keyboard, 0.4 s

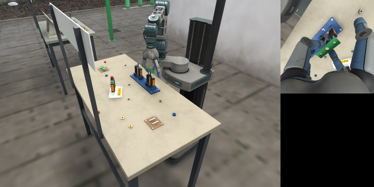R 57 576 1090, 0 100 0, -86 0 -52, 19, tips 0 -19 157, 97 0 156, 0 18 157, -98 0 155. Base. Camera 732, -1 58 81, 100 2 0

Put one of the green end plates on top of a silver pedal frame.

> a1 f19 x15
